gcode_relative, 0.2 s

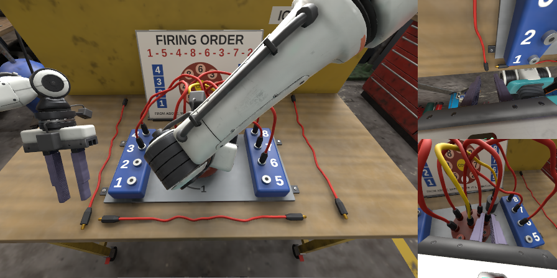R 438 -21 125, 66 -24 -71, -34 -94 0, 17. L 310 327 82, -64 -7 -77, 11 -99 0, 38. Base. Head 0 50. Camera 147 0 490, 64 0 -77, 0 -100 0

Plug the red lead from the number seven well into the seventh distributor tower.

T1 G91 G1 X-0.1 Y0.4 Z-5.0 A0.0 B0.0 C0.0 S0.0
